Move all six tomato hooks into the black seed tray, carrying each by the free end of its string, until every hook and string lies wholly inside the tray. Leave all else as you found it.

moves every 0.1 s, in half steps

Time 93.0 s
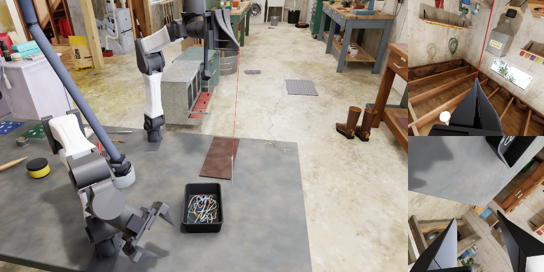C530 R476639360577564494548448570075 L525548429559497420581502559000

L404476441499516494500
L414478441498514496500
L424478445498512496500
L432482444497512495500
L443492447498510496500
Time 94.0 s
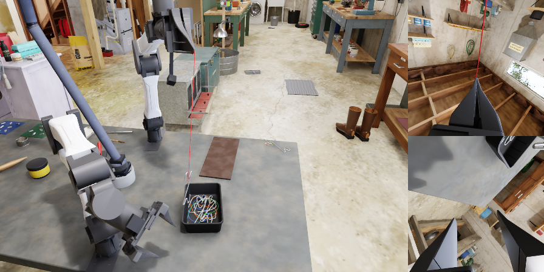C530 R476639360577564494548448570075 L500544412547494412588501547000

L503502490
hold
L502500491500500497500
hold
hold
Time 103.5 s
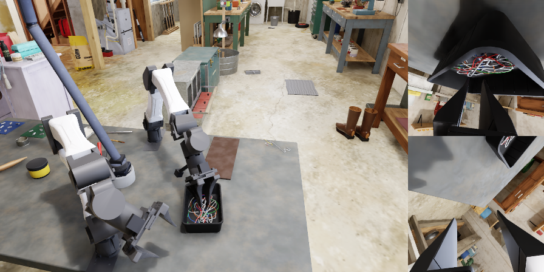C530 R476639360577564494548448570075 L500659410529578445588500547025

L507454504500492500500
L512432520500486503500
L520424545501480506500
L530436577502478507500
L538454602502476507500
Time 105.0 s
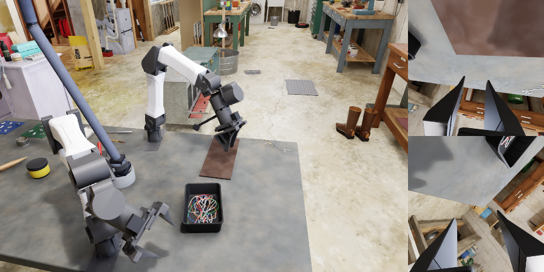C530 R476639360577564494548448570075 L523648474536589471554505584040

L534492609504482508500
L540490609504482508500
L540488609502480507500
L542492605502480507500
L538502607504480508500
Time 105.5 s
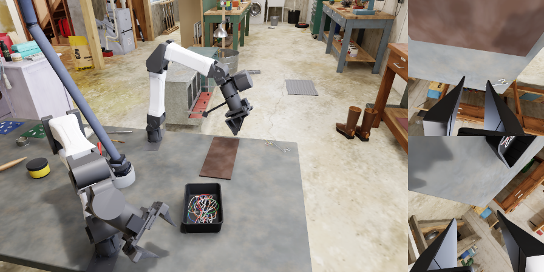C530 R476639360577564494548448570075 L533646500535592481538505592040

L537506609504482511500
L536506607504482511500
L538506607502480510500
L539504610504480508500
L539502616505480509500
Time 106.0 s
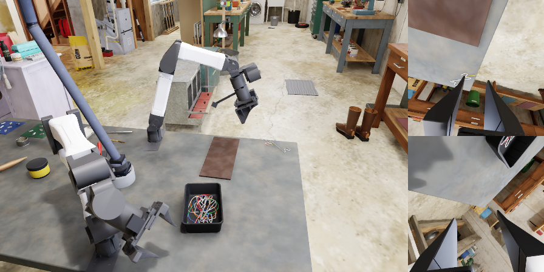C530 R476639360577564494548448570075 L542647526531594490521503598040

L536502613505480509500
L534504609505480509500
L527506595505480509500
L523506582505482509500
L515506560
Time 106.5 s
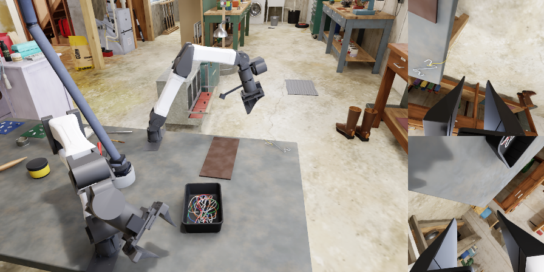C530 R476639360577564494548448570075 L550647548527596498505501600040

L511506543502494504500
L504506527
L503506515
hold
hold
L502518504500506497500
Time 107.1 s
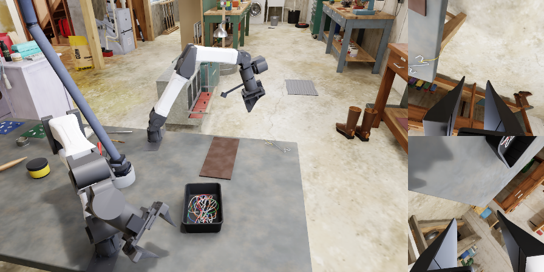C530 R476639360577564494548448570075 L551647552526596499503500600040

L502532501495512493500
L500552497490520487500
L501556496488526480500
L504558493486532473500
L509562492485534472500
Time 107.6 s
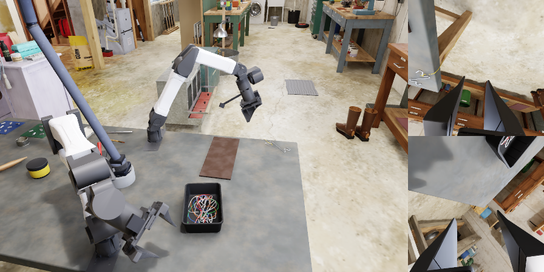C530 R476639360577564494548448570075 L551661550535593486520507598040

L505574491485534474500
L500584490485534477500
L500594487484534479500
L500602487483532480500
L499606486481532482500
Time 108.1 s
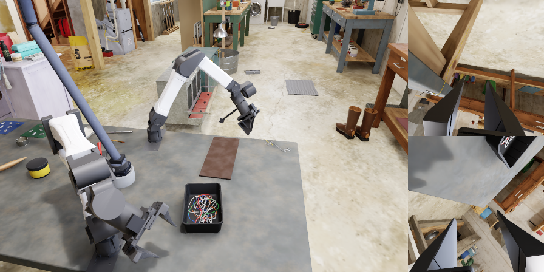C530 R476639360577564494548448570075 L554680548547581464549511587040

L498604483484534482500
L510594482485532477500
L518586481486532476500
L517586480485532474500
L515590479484534476500
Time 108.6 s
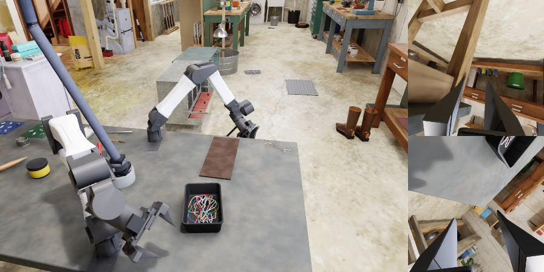C530 R476639360577564494548448570075 L556701543547566441572509569040

L510588475485534477500
L509584471484534479500
L504574470485530480500
L503566471486526483500
L499552479489520488500
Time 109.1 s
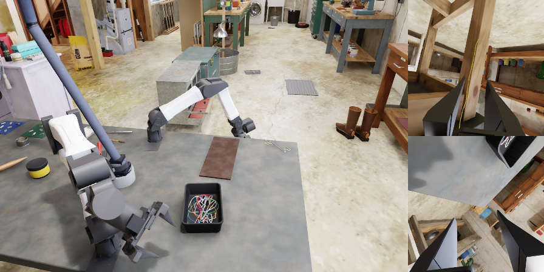C530 R476639360577564494548448570075 L559718536540550423589501547040

L497540485492514494500
L495526491
hold
L495510493
hold
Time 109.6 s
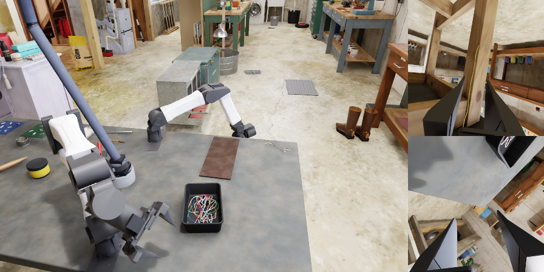C530 R476639360577564494548448570075 L559723534537547420591499542040

L496510492499502502490
L502516486
L508524478498502499500
L513536469
L514544465500500500500
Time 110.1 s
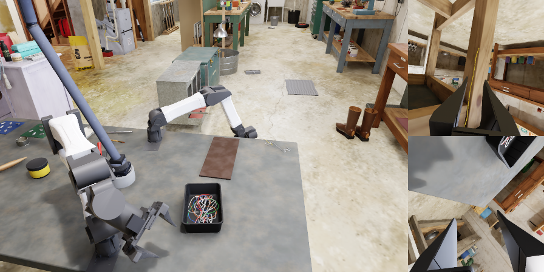C530 R476639360577564494548448570075 L561727531537547419591499541030

L516552456
L518558453
L517554457
L513544469
L508532478
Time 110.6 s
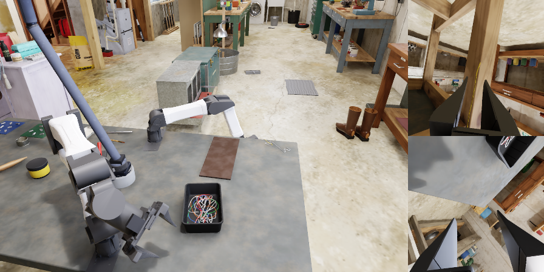C530 R476639360577564494548448570075 L565737522537546419591499541030

L507528482
L503522487
hold
hold
hold
L497514487497506500500
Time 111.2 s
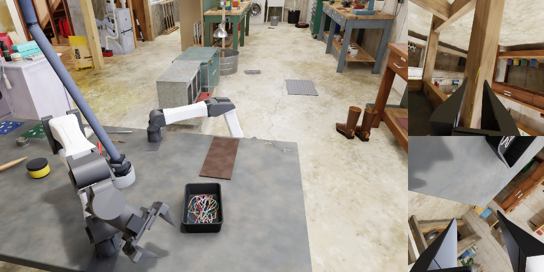C530 R476639360577564494548448570075 L566738521537546419591499541030

L497516479493512499500
L495516478490512500500
L494514482493510499470
hold
hold
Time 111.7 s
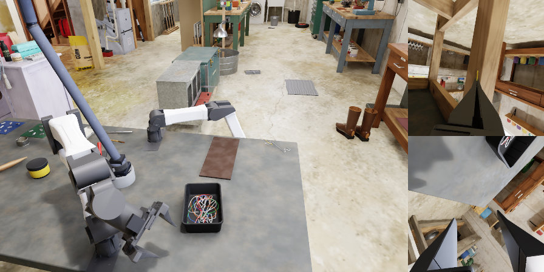C530 R476639360577564494548448570075 L566740518532542415594499535000

hold
L492508494
L486502504499500504500
L480492517501496506500
L478478533503490505500
L485458553507484504500
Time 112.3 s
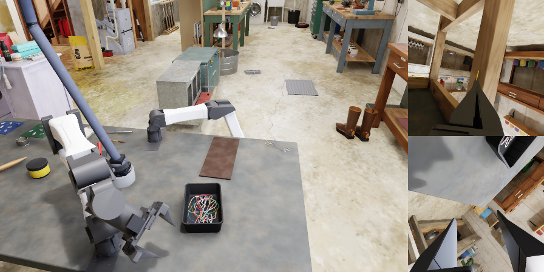C530 R476639360577564494548448570075 L562740520532544416593503537000

L496430567512480502500
L501406568513478500500
L499390561513476500500
L496384551512476502500
L492378538511476506500
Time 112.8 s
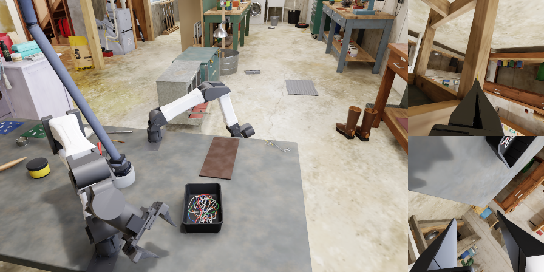C530 R476639360577564494548448570075 L559721533544552427585502553000

L491376526511476509500
L490374515509476510500
L490376512509476510500
L491378505508476512500
L493378499511478512500
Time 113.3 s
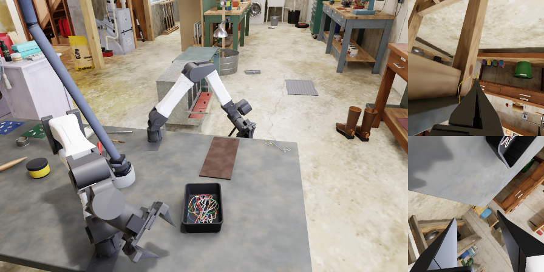C530 R476639360577564494548448570075 L557692538553561441573503568000

L504376493511478509500
L510374488511478506500
L510380485509478505500
L511386486509478505500
L509404489507482504500
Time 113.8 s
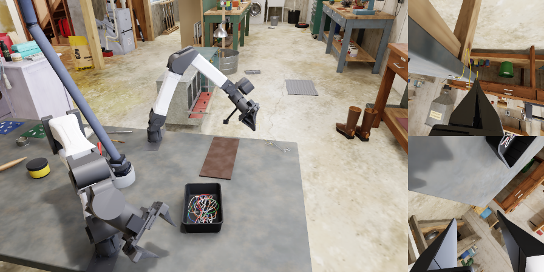C530 R476639360577564494548448570075 L559666535558569456559501580000

L508426491506488499500
L505454494
L504472495501498498500
hold
hold
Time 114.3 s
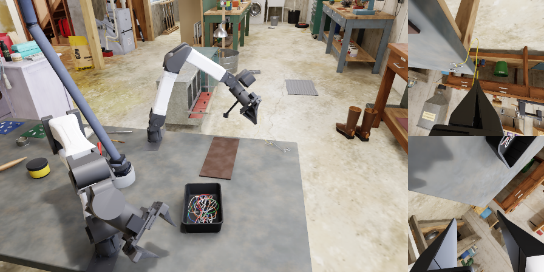C530 R476639360577564494548448570075 L559658534559570460556500583000

hold
hold
hold
hold
hold
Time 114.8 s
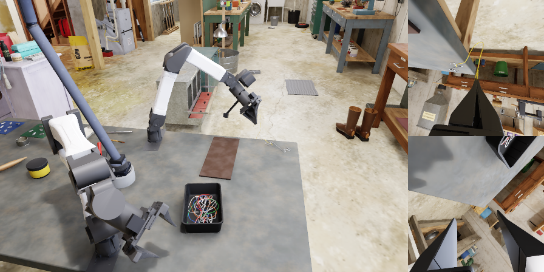C530 R476639360577564494548448570075 L559658534559570460556500583000

hold
hold
hold
hold
hold
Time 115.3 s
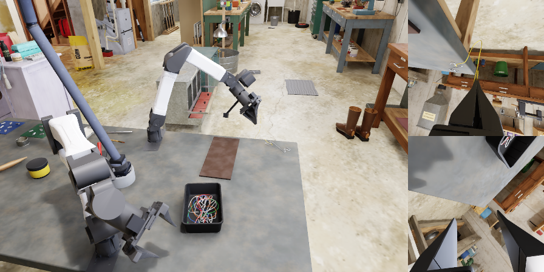C530 R476639360577564494548448570075 L559658534559570460556500583000

hold
hold
hold
hold
hold
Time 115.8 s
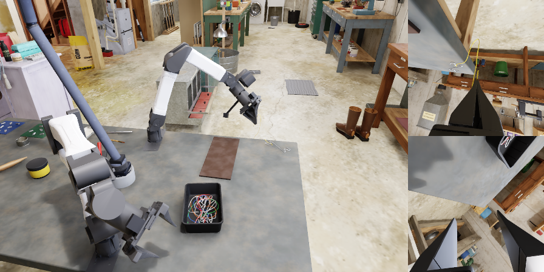C530 R476639360577564494548448570075 L559658534559570460556500583000

hold
hold
hold
hold
hold
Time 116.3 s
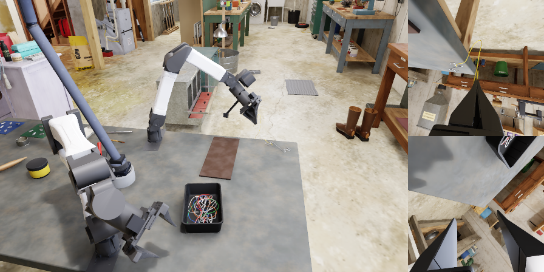C530 R476639360577564494548448570075 L559658534559570460556500583000

hold
hold
L505460497501496496500
L508434494499494494500
L515406489498492493500
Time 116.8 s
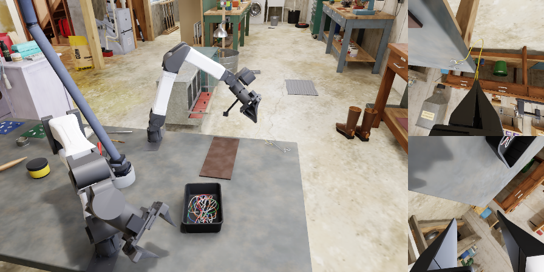C530 R476639360577564494548448570075 L559655534560570461554500584000

L520390483498490490500
L525380476496490489500
L523376472495488488500
L523372469493488486500
L519370464492488485500
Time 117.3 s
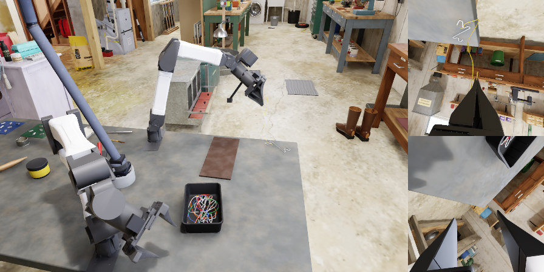C530 R476639360577564494548448570075 L565630529568564464547500588000

L522372458490490484500
L520376454491490482500
L518378450491492480500
L518384447489492478500
L522390445488494477500
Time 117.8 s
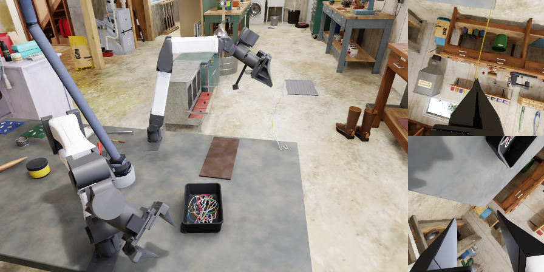C530 R476639360577564494548448570075 L571606519578552464541502591000

L524390442488496474500
L530392442487498471500
L531400440486498470500
L527406439486500473500
L517410436486500473500
